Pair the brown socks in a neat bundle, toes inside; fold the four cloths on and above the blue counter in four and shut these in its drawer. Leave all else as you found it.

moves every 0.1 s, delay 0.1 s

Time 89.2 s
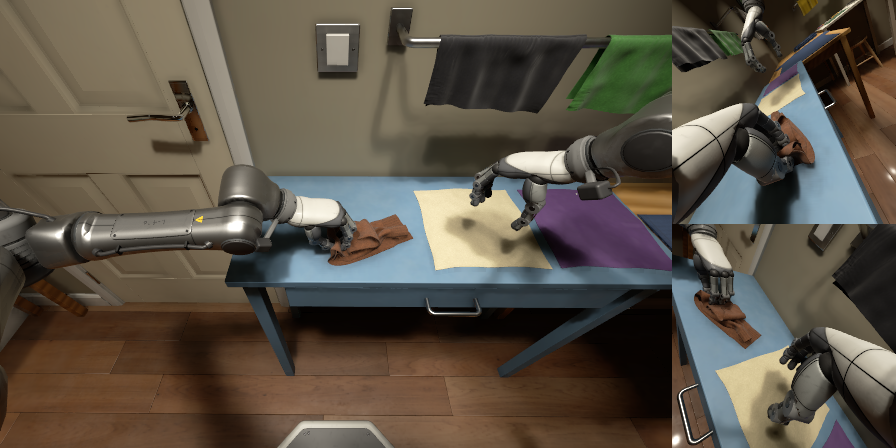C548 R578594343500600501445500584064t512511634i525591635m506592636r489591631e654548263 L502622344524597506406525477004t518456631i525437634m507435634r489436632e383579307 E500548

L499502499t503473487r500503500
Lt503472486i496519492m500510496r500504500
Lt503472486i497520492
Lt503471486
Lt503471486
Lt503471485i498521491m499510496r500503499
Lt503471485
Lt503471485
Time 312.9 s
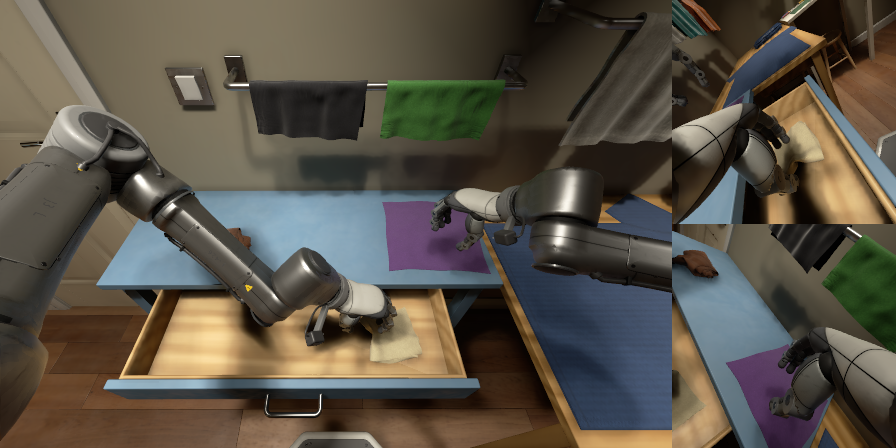C547 R563615349496600507450492586047t513519634i525582635m506583635r489583631e650563272 L518649311501600501401501486049t513481634i525417635m506416635r489415631e419554331 E500547

L501515493499503504500t500495500i500503500m500503500r500502500
L501514494500502503500t500502500i500500501m500500501
L501513495500501503500t499500500i500501500r500502500
L501512497t500502500m500501500r500501500
L501512497500501502500m500502500r500501500e512506501
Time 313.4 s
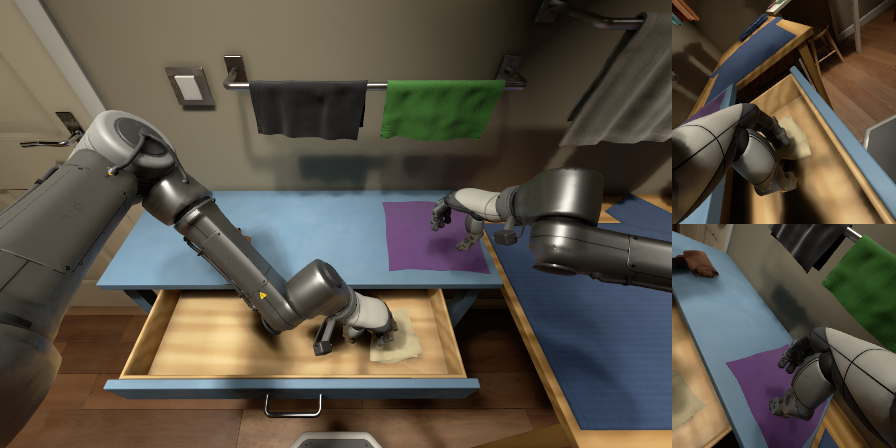C547 R563615349496600507450492586047t513519634i525582635m506583635r489583631e650563272 L519657309494600500401494490044t514478634i525419636m506417636r489418631e427557332 E500547

L500512498500500502500m500503500e510505501
L501512499t500499500i500501500r500501500e507505501
L500512498500500501500t500497500i500502500e507507500
L500512498500500502500t500492499i500504499m500502499r500501500e505508500
L500511498t500499500i500501500m500501500r500502500e504510499
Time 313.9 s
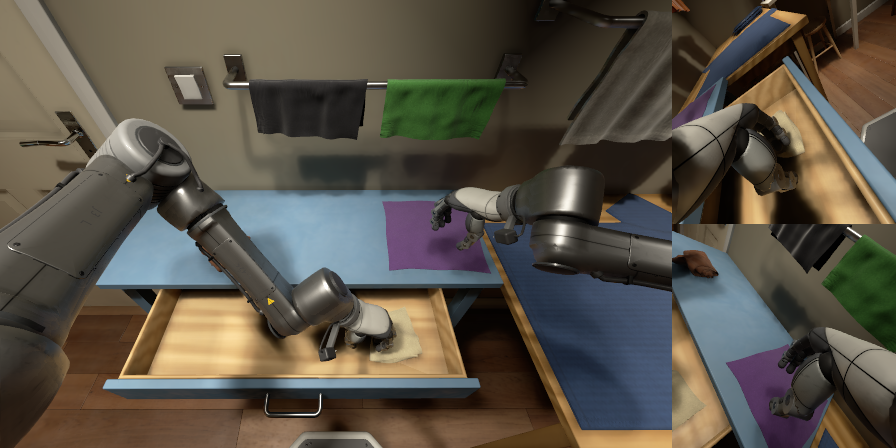C547 R563614349496600507450491586047t513519634i525582635m506583635r489583631e650563272 L519664308491600499401491490040t514477634i525421635m506420636r489419631e431560333 E500547

L501511498500500501500
L500509499r500501500
L500508499r500501500
L500506499500500500500m500501500
L499505499i500501500
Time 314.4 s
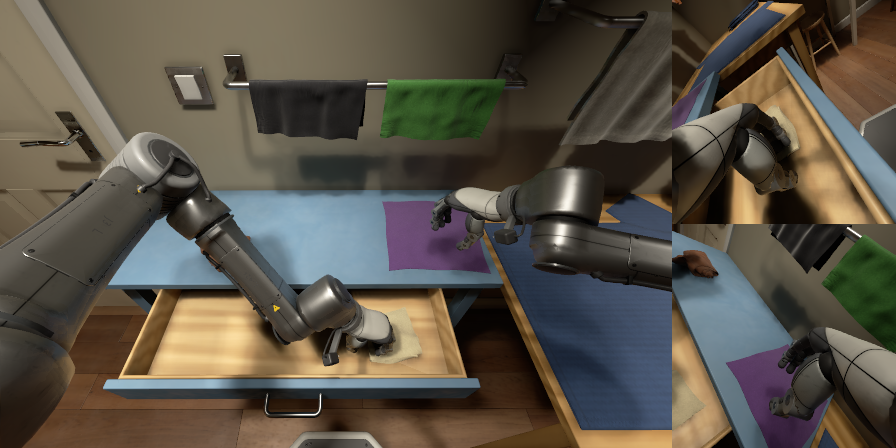C547 R563614349496600507450491586047t513519634i525582635m506583635r489583631e650563272 L520669308490599499401490490039t514477634i525421635m506421636r489421631e433565332 E500547

L499503499
hold
L498502500500500501500
hold
Li500499501
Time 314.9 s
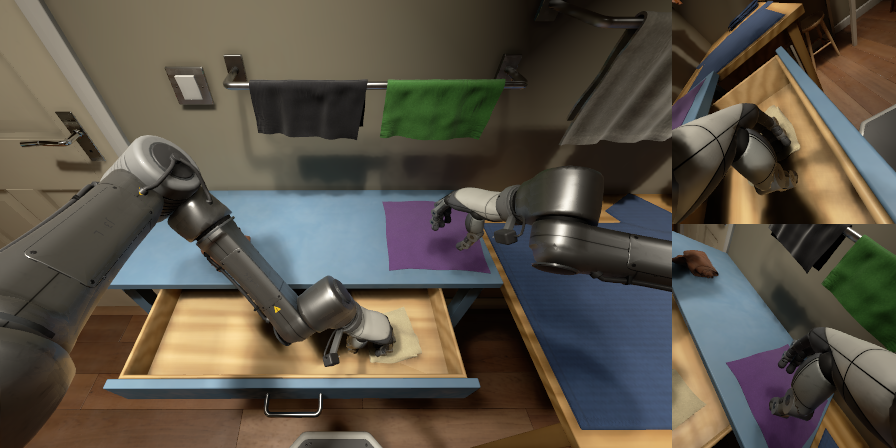C547 R563614349496600507450492586047t513519634i525582635m506583635r489583631e650563272 L520670308490600499401490491038t514477634i525423635m506422635r489422631e433566332 E500547

L498502499
hold
L499502498
L499502496
L499502495
L499502494i500498500
L499502493
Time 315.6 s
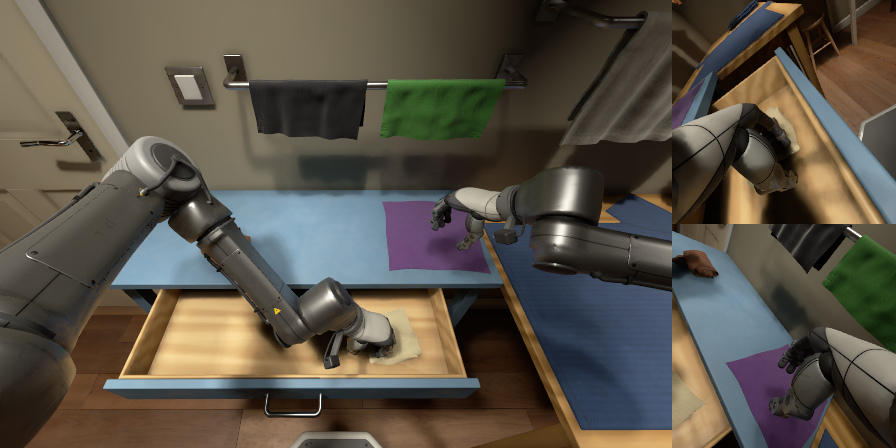C547 R563614349496600507450491586047t513519634i525582635m506583635r489583631e650563272 L520670307490600499401490490038t514477634i524423636m506422635r489422631e433566332 E500547

L499502493i501497500
L499502493
L499502493
L500502493i501497501m500498500
L500502493
